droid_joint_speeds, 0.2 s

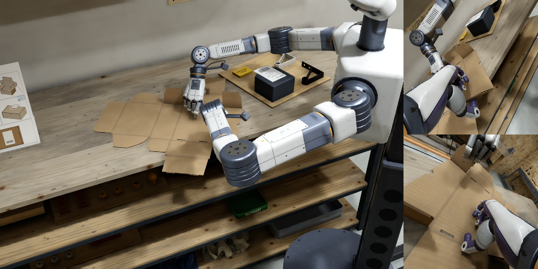R joints 69 25 -75 56 106 -72 -74, 626 -106 -1, 1 0 -100, -12 99 0, 29, tips 16 16 107, 16 77 107, 6 43 74, -10 40 66, -22 39 59. L joints 77 45 -93 107 95 -40 -25, 485 54 42, 3 -11 -99, -19 97 -11, 30, tips 16 -15 107, 16 -78 108, 6 -44 75, -9 -40 66, -21 -39 60. Torso joints 693. Base. Camera 73 1402 1121, 27 -75 -61, -95 -32 -3

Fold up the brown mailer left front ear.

[0.00, 0.00, 0.00, 0.00, 0.00, 0.00, 0.00, 0.66, 0.000, 0.000, 0.000, 0.000, 0.000, 0.000, 0.000, 0.000, 0.000, 0.000, 0.000, 0.000, 0.000, 0.000, 0.000, 0.02, -0.43, 0.00, -0.18, -0.25, 0.01, 0.38, 0.69, 0.000, 0.000, 0.000, 0.000, 0.000, 0.000, 0.000, 0.000, 0.000, 0.000, 0.000, 0.000, 0.000, 0.000, 0.000, 0.000, 0.000, 0.000, 0.00]
